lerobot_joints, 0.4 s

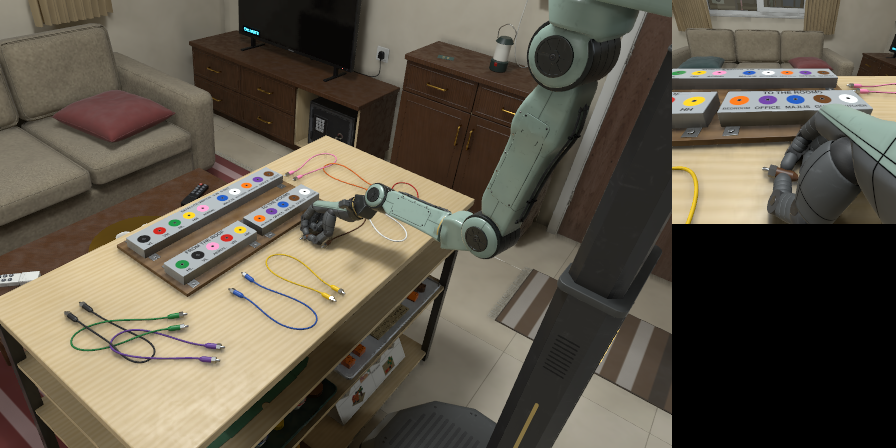R joints 11 1 79 34 -39 0, 612 27 -1, 19 52 -83, 95 -31 3, 0, tips 24 42 128, 25 66 130, 8 53 82, -13 49 73. Torso joints 763. Base. Camera -179 964 931, 49 -65 -58, -76 -64 9
{"j1.pos": 10.5, "j2.pos": 0.7, "j3.pos": 79.4, "j4.pos": 34.0, "j5.pos": -39.1, "j6.pos": 0.1, "grip.pos": 0, "thumb_x.pos": 23.6, "thumb_y.pos": 42.0, "thumb_z.pos": 128.4, "index_x.pos": 24.7, "index_y.pos": 66.5, "index_z.pos": 130.1, "middle_x.pos": 8.4, "middle_y.pos": 52.7, "middle_z.pos": 81.9, "ring_x.pos": -13.2, "ring_y.pos": 48.8, "ring_z.pos": 73.1, "t1.pos": 763.1, "forward.pos": 0.0, "left.pos": 0.0, "turn_left.pos": 0.0}

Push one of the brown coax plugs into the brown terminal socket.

{"j1.pos": 10.5, "j2.pos": 0.0, "j3.pos": 83.9, "j4.pos": 31.9, "j5.pos": -42.3, "j6.pos": 3.2, "grip.pos": 0, "thumb_x.pos": 23.3, "thumb_y.pos": 47.2, "thumb_z.pos": 126.5, "index_x.pos": 25.9, "index_y.pos": 61.6, "index_z.pos": 128.5, "middle_x.pos": 8.4, "middle_y.pos": 52.7, "middle_z.pos": 76.3, "ring_x.pos": -13.5, "ring_y.pos": 50.6, "ring_z.pos": 68.2, "t1.pos": 763.3, "forward.pos": 0.0, "left.pos": 0.0, "turn_left.pos": 0.0}
